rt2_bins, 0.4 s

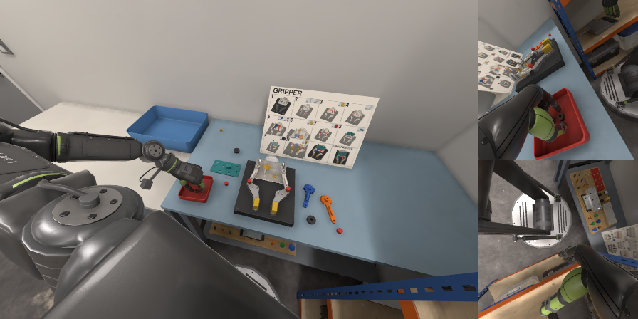R 0 -251 756, -43 -49 -76, 48 59 -65, 96, tips 15 -12 123, 21 106 124, 4 106 125, -13 107 122, -28 104 102. L 260 363 868, 0 0 -100, -48 88 0, 12, tips 15 -29 124, 15 -67 125, 7 -45 63, -10 -43 56, -22 -41 51. Base. Head 33 49. Camera 83 44 1424, 55 36 -76, 55 -84 0

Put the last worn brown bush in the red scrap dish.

0 128 128 128 128 128 128 0 128 128 128 128 128 128 128 128 128 128 128 128 128 128 128 132 129 143 128 128 132 255 129 120 126 129 136 126 128 129 130 128 129 129 128 129 129 128 128 128 128 128
